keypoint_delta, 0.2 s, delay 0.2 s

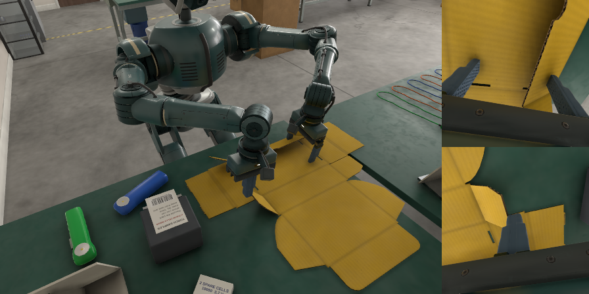R 41 565 502, -9 100 -5, -88 -10 -47, 0. L 228 616 728, -8 99 14, -47 -16 87, 101. Base. Camera 1441, -3 64 77, 100 5 0

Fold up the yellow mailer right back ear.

R536482519517501500491499485 L499516504506508486504496494 B500500500
